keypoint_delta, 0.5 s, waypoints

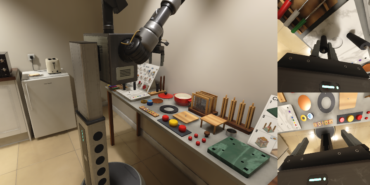R 123 205 1211, 0 100 0, 60 0 -80, 110. L -151 497 1668, 0 100 0, 96 0 -29, 24. Base. Camera 587, 0 33 94, 100 0 0

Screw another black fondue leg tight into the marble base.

R500500500 L499500498464500495540499509 B500500500
